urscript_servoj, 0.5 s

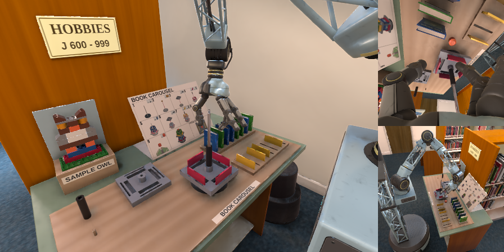R joints -28 46 -60 118 57 65 105, 583 -107 180, -7 25 -97, -99 -16 3, 70, tips 0 -47 176, 30 124 157, 0 46 178, -30 117 163. Torso joints 550. Camera 182 450 499, 62 -66 -43, -74 -67 -5
servoj([-0.4900, 0.8006, -1.0523, 2.0537, 0.9980, 1.1330, 1.8358])
rq_move(138)
set_thumb([0.000, -0.047, 0.176])
set_index([0.030, 0.124, 0.157])
set_middle([0.000, 0.046, 0.178])
set_ring([-0.030, 0.117, 0.163])
set_torso([0.550])

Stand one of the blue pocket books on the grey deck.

servoj([-0.5021, 0.9204, -1.0940, 2.0289, 1.1155, 1.0109, 2.0451])
rq_move(109)
set_thumb([0.000, -0.056, 0.176])
set_index([0.030, 0.124, 0.158])
set_middle([0.000, 0.054, 0.178])
set_ring([-0.030, 0.124, 0.157])
